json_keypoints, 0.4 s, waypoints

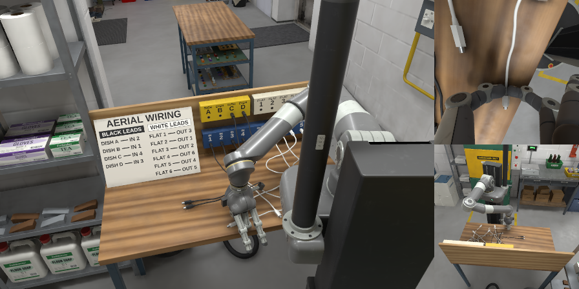R 230 301 6, 0 0 -100, -88 -48 -1, 1, tips 0 -14 159, 30 123 158, 0 10 160, -30 124 157. Base. Camera -558 301 944, 80 7 -59, 5 -100 -4
{"arm": {"points": [229.8, 300.5, 125.7, 239.4, 305.9, 5.7, 221.2, 296.0, 5.6], "thumb": [0.0, -13.8, 158.6], "index": [30.3, 123.2, 158.4], "middle": [0.0, 10.2, 160.5], "ring": [-30.3, 124.4, 156.7]}, "base": [0.0, 0.0, 0.000]}

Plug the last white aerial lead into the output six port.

{"arm": {"points": [229.9, 300.6, 128.7, 239.2, 305.9, 8.8, 221.7, 296.3, 8.7], "thumb": [0.0, -10.4, 157.5], "index": [30.3, 121.1, 159.5], "middle": [0.0, 4.1, 157.7], "ring": [-30.3, 120.3, 160.8]}, "base": [0.2, 0.0, 0.000]}
